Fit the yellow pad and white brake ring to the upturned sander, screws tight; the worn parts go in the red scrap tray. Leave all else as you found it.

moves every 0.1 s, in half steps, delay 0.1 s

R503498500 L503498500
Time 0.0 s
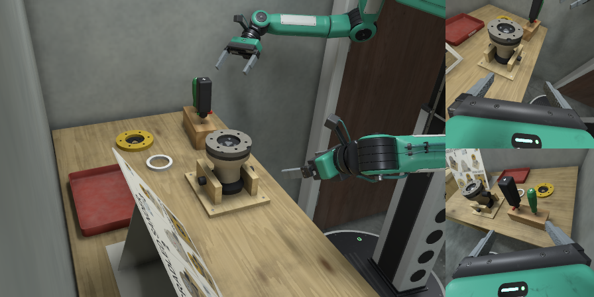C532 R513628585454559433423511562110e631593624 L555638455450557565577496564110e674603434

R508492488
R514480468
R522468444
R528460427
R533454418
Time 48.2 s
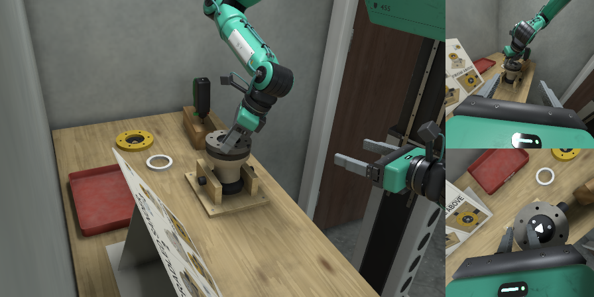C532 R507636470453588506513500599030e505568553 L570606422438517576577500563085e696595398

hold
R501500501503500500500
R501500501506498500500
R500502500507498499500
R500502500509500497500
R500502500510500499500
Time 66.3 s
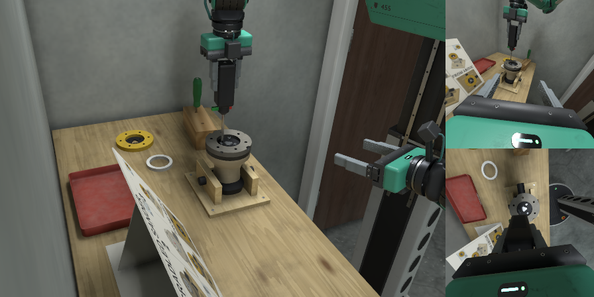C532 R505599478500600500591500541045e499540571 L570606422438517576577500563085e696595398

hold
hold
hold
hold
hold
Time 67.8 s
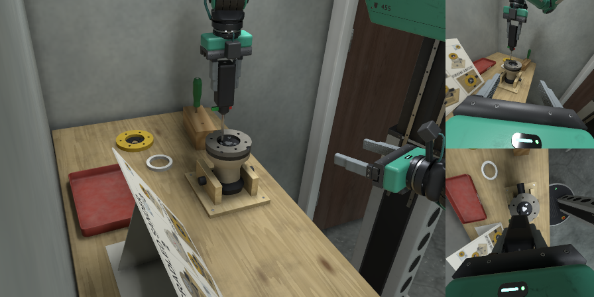C532 R505599478500600500591500541045e499540571 L570606422438517576577500563085e696595398

hold
hold
hold
hold
hold
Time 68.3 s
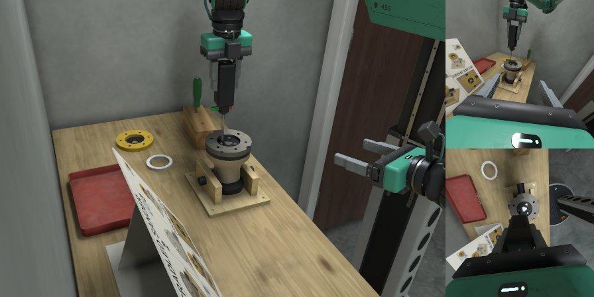C532 R505599478500600500591500541045e499540571 L570606422438517576577500563085e696595398

hold
hold
hold
hold
hold
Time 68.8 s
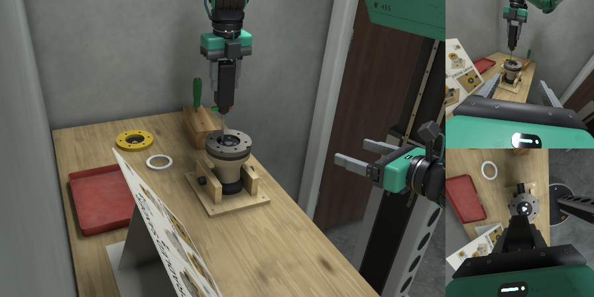C532 R505599478500600500591500541045e499540571 L570606422438517576577500563085e696595398

hold
hold
hold
hold
hold
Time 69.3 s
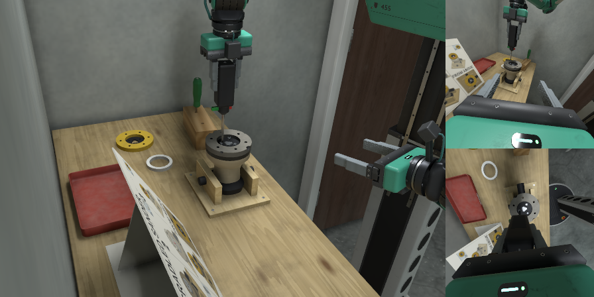C532 R505599478500600500591500541045e499540571 L570606422438517576577500563085e696595398

hold
hold
hold
hold
hold
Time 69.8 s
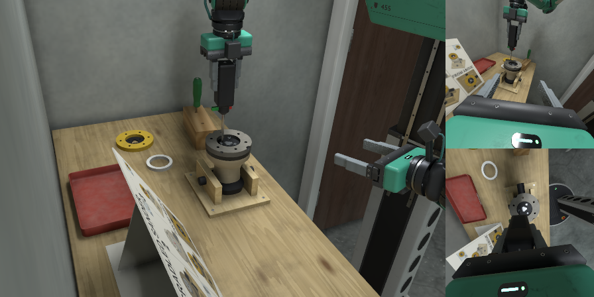C532 R505599478500600500591500541045e499540571 L570606422438517576577500563085e696595398

hold
hold
hold
hold
hold
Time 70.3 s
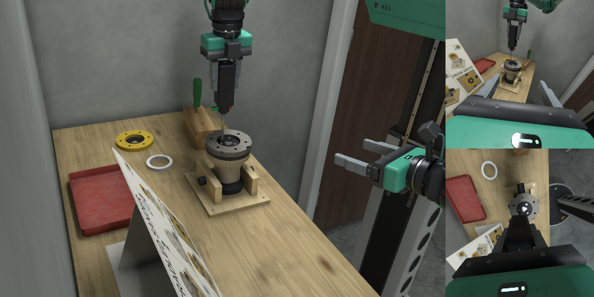C532 R505599478500600500591500541045e499540571 L570606422438517576577500563085e696595398

hold
hold
hold
hold
hold
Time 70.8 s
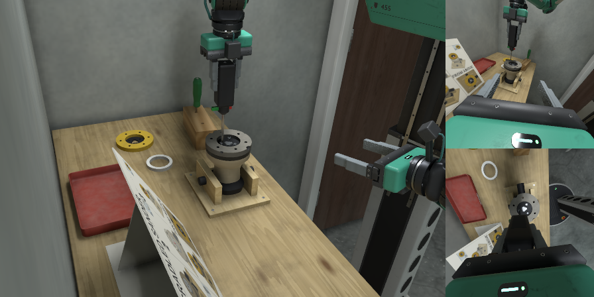C532 R505599478500600500591500541045e499540571 L570606422438517576577500563085e696595398

hold
hold
hold
hold
hold
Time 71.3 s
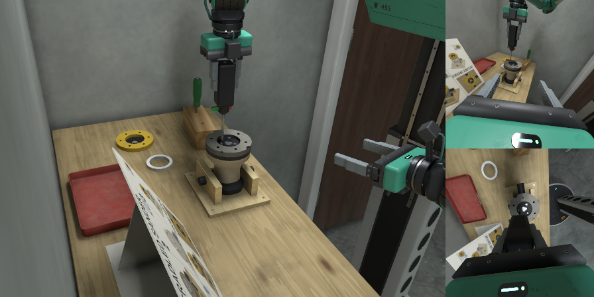C532 R505599478500600500591500541045e499540571 L570606422438517576577500563085e696595398

hold
hold
hold
hold
hold
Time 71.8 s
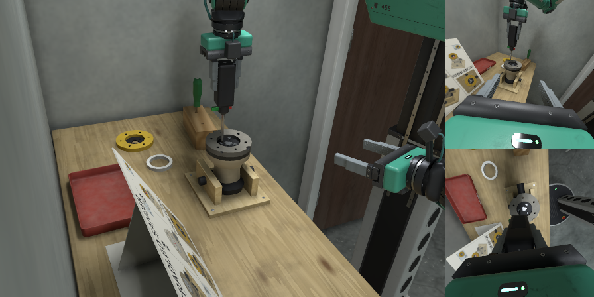C532 R505599478500600500591500541045e499540571 L570606422438517576577500563085e696595398

hold
hold
hold
hold
hold
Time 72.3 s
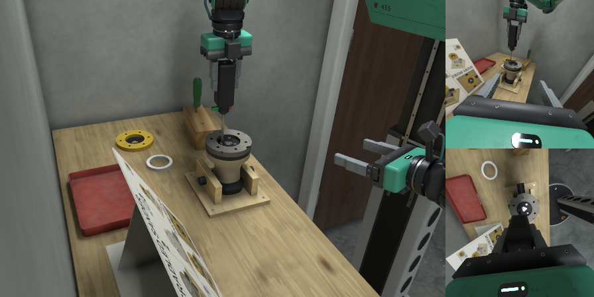C532 R505599478500600500591500541045e499540571 L570606422438517576577500563085e696595398

hold
hold
hold
hold
hold
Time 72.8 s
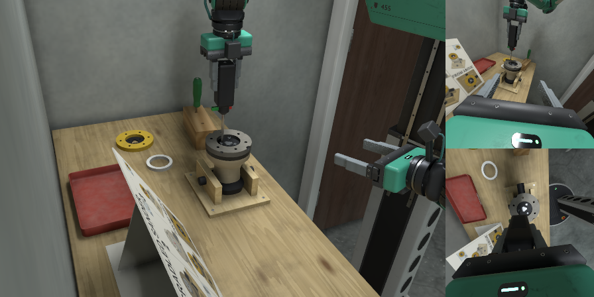C532 R505599478500600500591500541045e499540571 L570606422438517576577500563085e696595398

hold
hold
hold
hold
hold
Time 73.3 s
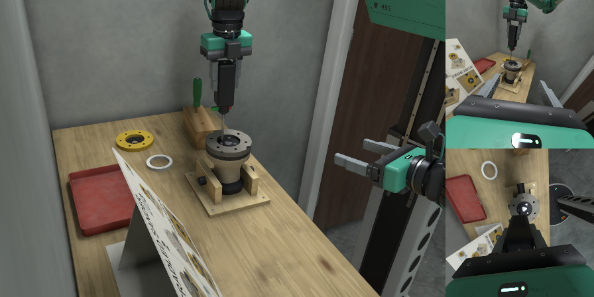C532 R505599478500600500591500541045e499540571 L570606422438517576577500563085e696595398

hold
hold
hold
hold
hold
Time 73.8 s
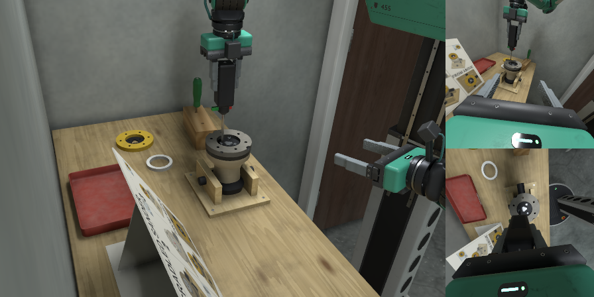C532 R505599478500600500591500541045e499540571 L570606422438517576577500563085e696595398

hold
hold
hold
hold
hold
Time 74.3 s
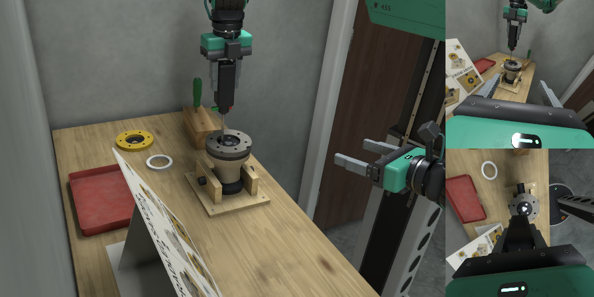C532 R505599478500600500591500541045e499540571 L570606422438517576577500563085e696595398

hold
hold
hold
hold
hold
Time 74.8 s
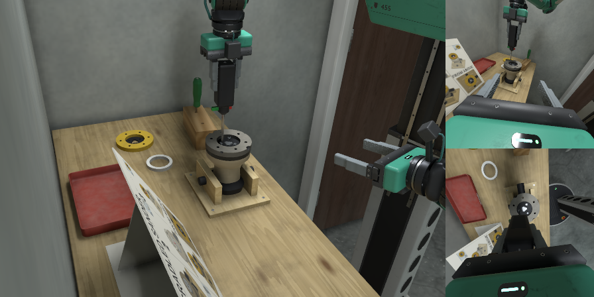C532 R505599478500600500591500541045e499540571 L570606422438517576577500563085e696595398

R506494500
R511478500499500499500
R528474501497500500500
R545480499
R548496499
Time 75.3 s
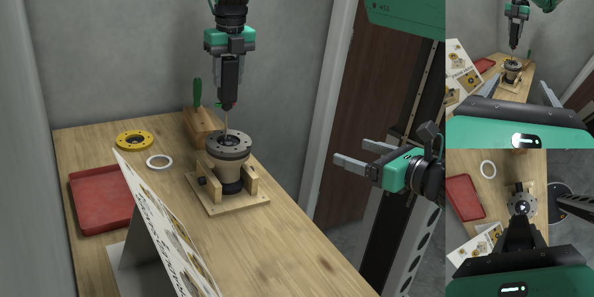C532 R510596478500600499591501541045e499539571 L570606422438517576577500563085e696595398

R534504498
hold
R506500500
hold
hold
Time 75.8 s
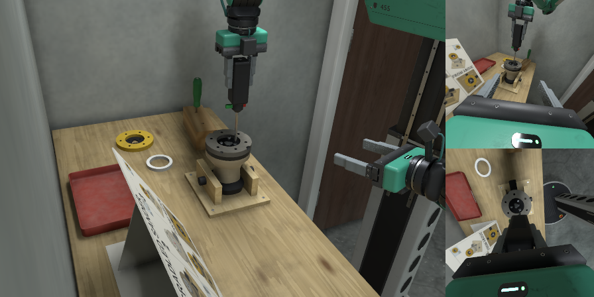C532 R514597478500600499591500541045e500541570 L570606422438517576577500563085e696595398

hold
R504504499
R504512499
R504514499
R503512500
R503512500
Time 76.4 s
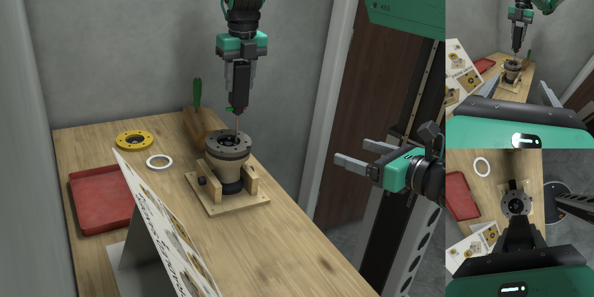C532 R514599478500600499591500541045e500543570 L570606422438517576577500563085e696594398

hold
hold
hold
hold
R500510500
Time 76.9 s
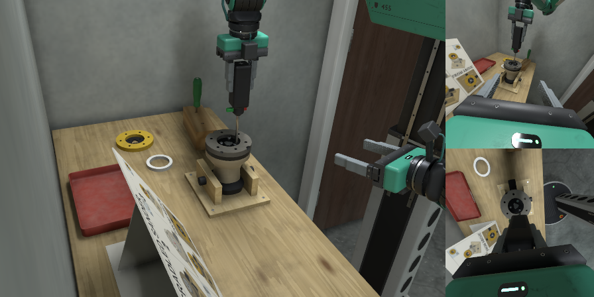C532 R515599478500600499591500541045e500543570 L570606422438517576577500563085e696595398

R500508503500500500500
hold
R504496502
hold
hold
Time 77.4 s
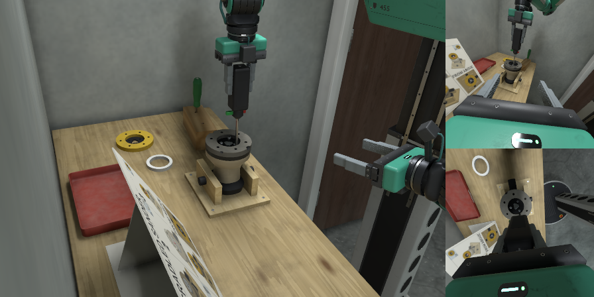C532 R514601478501600498591500541044e500543571 L570606422438517576577500563085e696595398

R503502500
R503508500
R503512500
hold
hold
